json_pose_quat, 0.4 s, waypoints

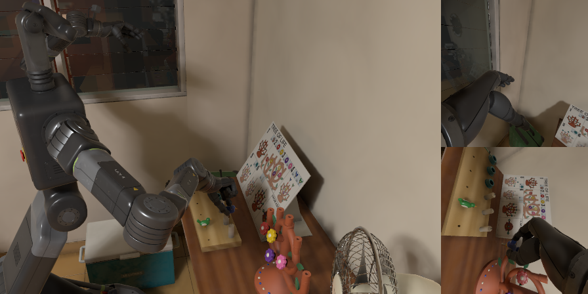R 419 -318 189, 31 -39 -87, 77 64 0, 9, tips 16 28 124, 16 59 126, 7 45 63, -10 42 56, -22 41 51. L 383 333 576, 65 -39 -66, -70 -64 -31, 96, tips 15 12 123, 21 -106 124, 4 -106 125, -13 -107 122, -28 -104 102. Base. Camera -118 -1155 971, 45 75 -49, 86 -51 1
{"right": {"position": [0.419, -0.318, 0.189], "rotation": [0.232, 0.411, 0.874, -0.111], "gripper": 0.009, "thumb": [0.016, 0.028, 0.124], "index": [0.016, 0.059, 0.126], "middle": [0.007, 0.045, 0.063], "ring": [-0.010, 0.042, 0.056], "little": [-0.022, 0.041, 0.051]}, "left": {"position": [0.383, 0.333, 0.576], "rotation": [0.023, 0.805, -0.424, 0.414], "gripper": 0.096, "thumb": [0.015, 0.012, 0.123], "index": [0.021, -0.106, 0.124], "middle": [0.004, -0.106, 0.125], "ring": [-0.013, -0.107, 0.122], "little": [-0.028, -0.104, 0.102]}, "base": [0.000, 0.000, 0.000]}

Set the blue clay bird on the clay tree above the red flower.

{"right": {"position": [0.448, -0.362, 0.239], "rotation": [0.201, 0.598, 0.759, -0.162], "gripper": 0.000, "thumb": [0.016, 0.037, 0.122], "index": [0.018, 0.050, 0.123], "middle": [0.007, 0.044, 0.063]}}
